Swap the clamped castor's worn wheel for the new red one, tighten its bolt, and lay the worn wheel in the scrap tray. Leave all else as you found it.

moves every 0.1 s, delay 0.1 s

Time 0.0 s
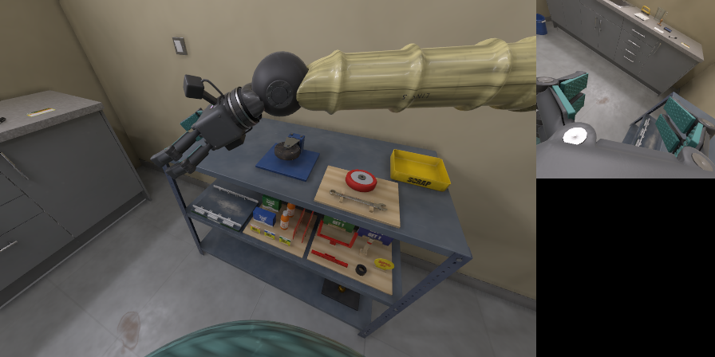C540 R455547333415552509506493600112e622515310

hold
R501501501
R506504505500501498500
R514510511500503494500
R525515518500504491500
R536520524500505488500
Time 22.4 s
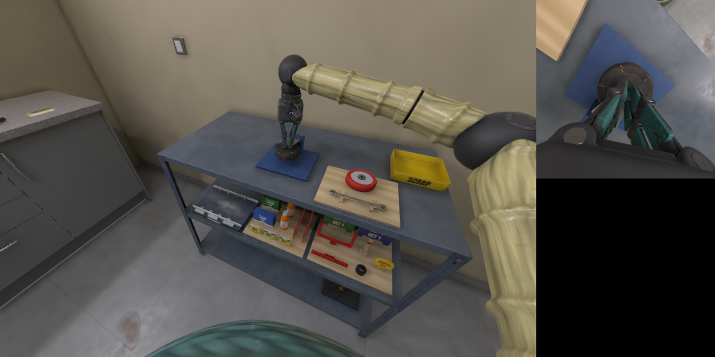C540 R517586411500600500401500488008e606546333

R498500500500457500500
R498500500500473500500
R498500500500489500512
hold
hold
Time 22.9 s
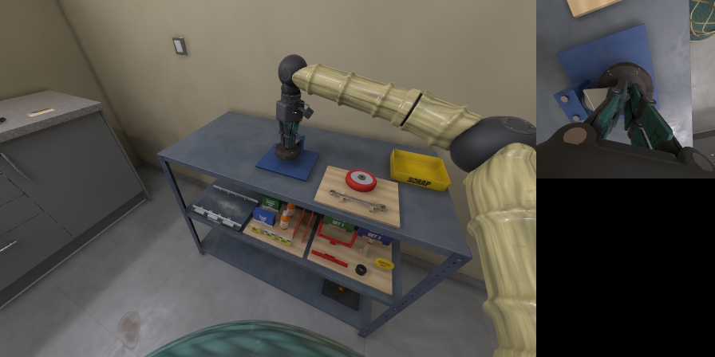C540 R517586411500600500415501447020e606547333

R500500500
R501500500500502500500
R500500500500518500500e500483495
R500500500500539500500
R500499499500550500500
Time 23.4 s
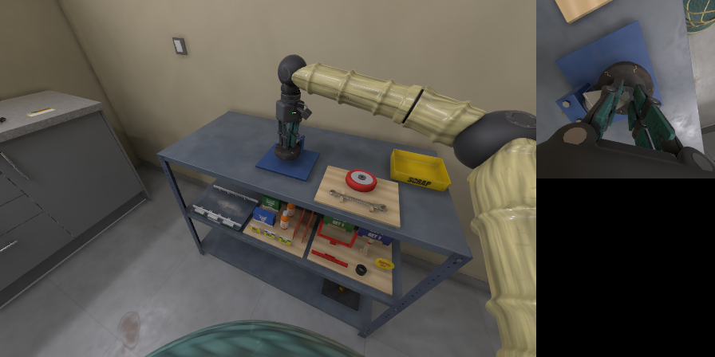C540 R517586411501600500403501474020e606542332

R500500500500552501500
R500499500500553501500
R500499499499553500500
R499499500500552500500
R500500500500552500500
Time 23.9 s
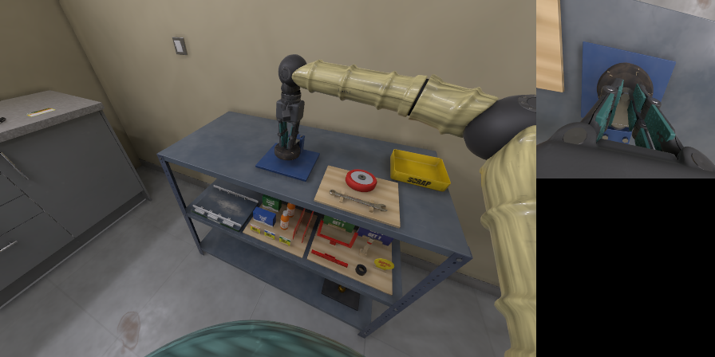C540 R517586411500600500426500567020e605536330

R500500499500552500500
R500499500500552500500
R500500500500552500500
R500500500500552500500
R500500500500553500500
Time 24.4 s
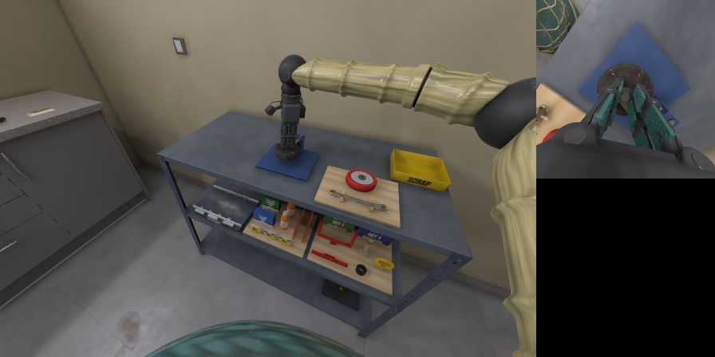C540 R517586411500600500515500599020e604528328

R500499500500553500500
R499499500500552500500
R500500499500552500500
R500500500500552500500
R500500500500552500500
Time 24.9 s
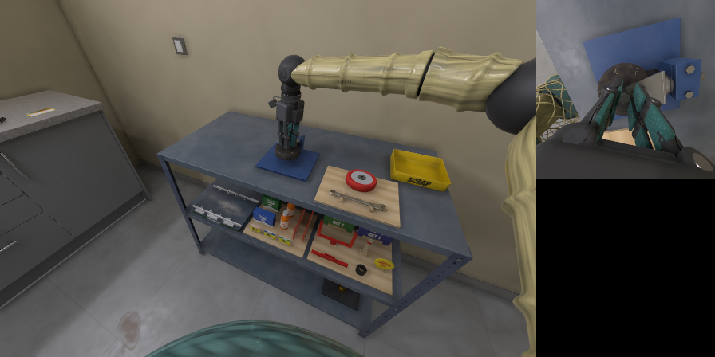C540 R517586410500600500587500550020e601521326

R500500500500552500500
R500500500500553500500
R500500500500555500500
R500500499500555500500
R500500499500555500500
